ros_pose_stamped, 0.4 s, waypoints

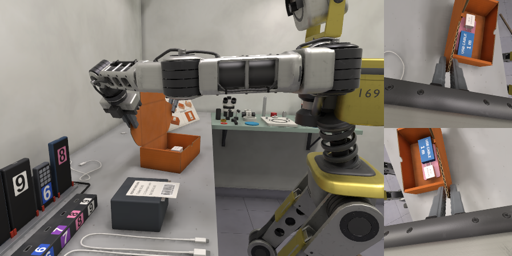R 577 -262 173, 2 61 -79, 100 -5 -2, 10. L 592 61 172, -4 -62 -79, -100 4 2, 10. Base. Camera 179 787 354, 27 -94 -23, -96 -28 2
right_pose: {position: {x: 0.5766, y: -0.2623, z: 0.1733}, orientation: {x: -0.687, y: -0.650, z: -0.229, w: 0.230}}
right_gripper: {position: 0.0104}
left_pose: {position: {x: 0.5916, y: 0.0615, z: 0.1722}, orientation: {x: 0.656, y: -0.680, z: 0.218, w: 0.243}}
left_gripper: {position: 0.0102}
base: {forward: 0.0000, left: 0.0000, turn_left: 0.000}

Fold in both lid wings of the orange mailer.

right_pose: {position: {x: 0.5767, y: -0.2624, z: 0.1730}, orientation: {x: -0.687, y: -0.650, z: -0.229, w: 0.231}}
right_gripper: {position: 0.0018}
left_pose: {position: {x: 0.5915, y: 0.0616, z: 0.1723}, orientation: {x: 0.656, y: -0.681, z: 0.218, w: 0.242}}
left_gripper: {position: 0.0015}
